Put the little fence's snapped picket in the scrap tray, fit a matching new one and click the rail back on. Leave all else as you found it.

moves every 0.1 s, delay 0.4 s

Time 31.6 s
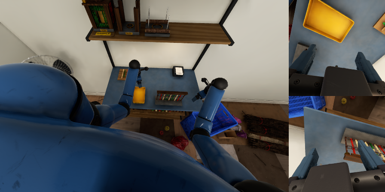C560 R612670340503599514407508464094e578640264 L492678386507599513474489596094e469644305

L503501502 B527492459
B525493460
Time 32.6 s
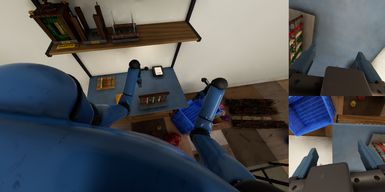C561 R612670340502599514407507464094e577640264 L491678386507599513474489596094e468644304

hold
R492500503502490501461 L502498495502503500460
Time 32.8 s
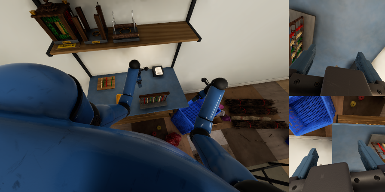C560 R612670340503599514407508464094e578640265 L492678386507599513474489596094e469644305

R481498506504479502500 L501496488504506500460
R472496509507470503500 L501494481506509501460
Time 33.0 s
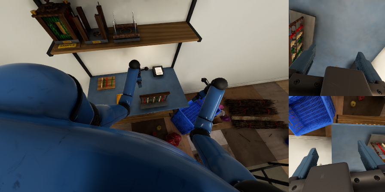C560 R612670340503599514407508464094e579640265 L492678386508599513474489596094e469644305

R467496511509464503500 L503493476507511502500
R466497512511462502500 L505493473508513502460
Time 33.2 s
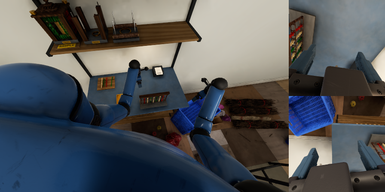C561 R611670340502599514408508462094e578640264 L491678386507599514474489596094e468644304

R466497512513462501500 L505493472508514502460
R466497512514462500500 L505492472509514503466
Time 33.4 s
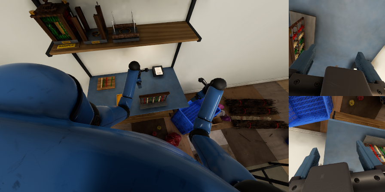C561 R607670342497598518417508445080e577640263 L492677383508598517480485597086e468645301

R466497513516462499500 L505492472509513503500
R466497512518463498500 L505493471509514504500
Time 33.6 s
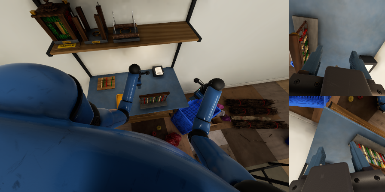C560 R599669345489597523436511424055e576641263 L493675378508597522489479597057e468648296

R466496511519465497500 L505493471509514505500
R466496511519465495500 L506495471510515506500
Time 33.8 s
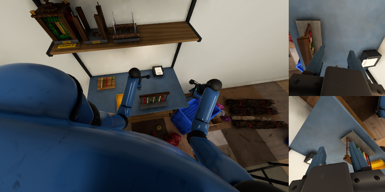C560 R592668348481594529460520410055e574642262 L494673371509596527500472596053e466650288

R467497511520465494500 L507497472510516507500
R468498510520465493500 L508500473510516508500
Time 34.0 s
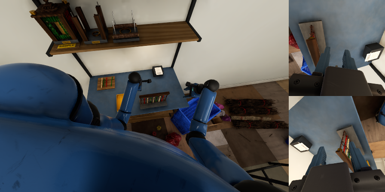C561 R584668350473590534488532406055e573643261 L495672365510594533511466593025e464652280

R470499509520466492500 L509504474511517510500
R470500508520466492500 L510509477510517511500
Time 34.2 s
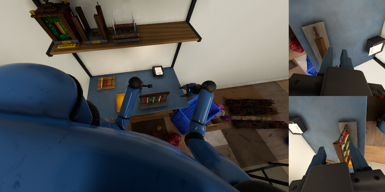C560 R576667353466586539514545412055e571644260 L496670358510591539523459589020e462653272

R470500507520466491500 L510513481509516512500
R472501507520466490500 L511518486509516514500
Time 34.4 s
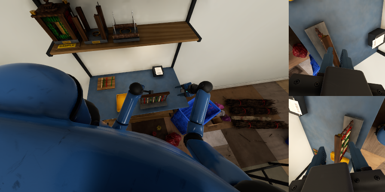C560 R569667356460582541538556427055e570644259 L498670352510589545536454581020e458653265

R473502506520466490500 L512522490508515515500
R474504504520466490500 L513525494506513514500
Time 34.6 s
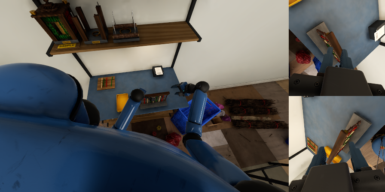C560 R562666357454578542558563448055e569644259 L500671346509585551550452572020e453652258

R475505502519466490500 L513527498505512514500
R476505501518465491500 L512528501504511514500
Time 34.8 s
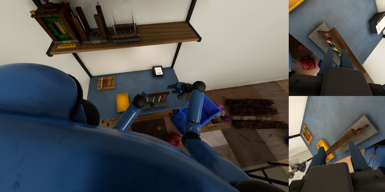C560 R556667359448575541573564476055e568644260 L502674343507582556563452561020e448651254

R478506500517464491500 L511528502503510513500
R479508498516463492500 L511528503502510513500
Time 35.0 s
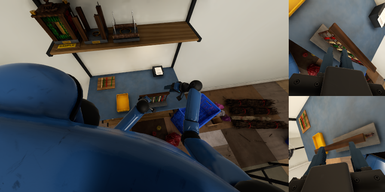C560 R550667360443573538580559506055e567643262 L505679341504579561575457551020e445651253

R480509497515463493500 L511528503502509513500
R480508497515463495500 L511528503502509513500
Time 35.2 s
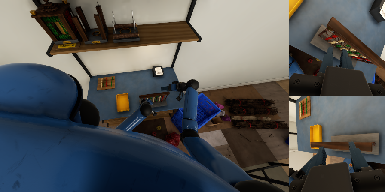C560 R544668361440572533579550535055e566643263 L508686341501577563583464542020e444651255

R480508497515463498500 L511527503502509512500
R481508497516463501500 L510524502502508511500
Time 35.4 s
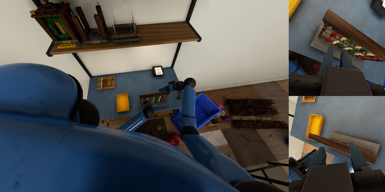C560 R539670361436573525569539562055e565641267 L510692341498576565590472535020e445651257

R482507497516465502500 L508521502501506510500
R485505497513472503500 L506515502501505507500
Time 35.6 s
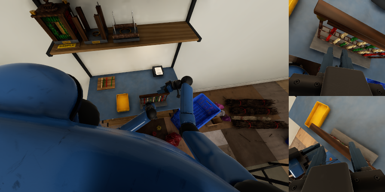C560 R535672360434574514549528582055e564638271 L513698342495574567594481528020e448652259

R489503498509480503500 L504510501501504505500
R495501499505490502500 L502505500
